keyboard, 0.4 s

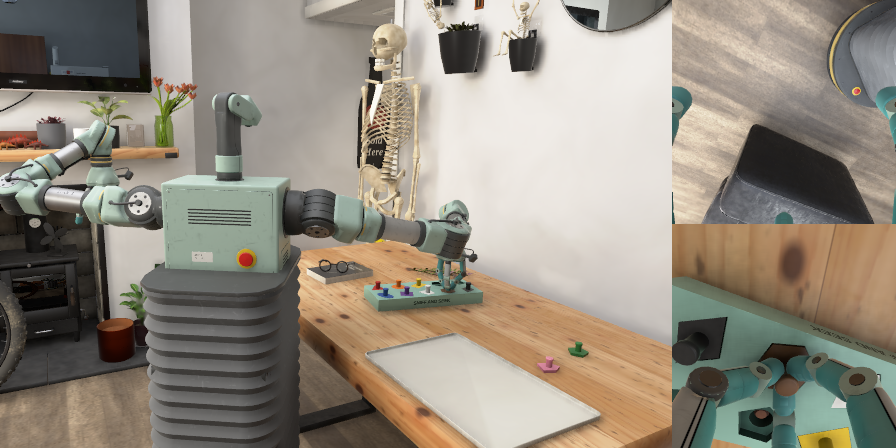R 378 550 1662, 0 100 0, -100 0 -10, 7, tips 0 -9 145, 10 6 145, -13 8 146. L -690 322 1584, 0 100 0, 100 0 -8, 142, tips 0 82 147, 71 -41 147, -71 -41 147. Base. Camera 609, 0 21 98, 100 -2 0

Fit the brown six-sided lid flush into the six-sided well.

R> a1 z4 thumb 0 -27 17 index 36 17 29 middle -37 21 31
